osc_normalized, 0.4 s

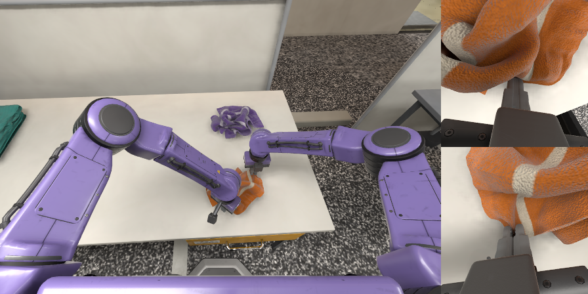R 516 -142 796, 0 0 -100, -4 100 0, 5. L 359 -17 799, 0 0 -100, -63 -77 0, 0. Base. Head 0 54. Camera 122 0 1524, 58 0 -81, 0 -100 0

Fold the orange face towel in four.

[0.000, 0.000, 0.000, 0.000, 0.000, 0.000, 0.87, 0.003, 0.000, -0.030, 0.000, 0.000, 0.000, 1.00, 0.000, 0.000, 0.000, 0.000, 0.000]
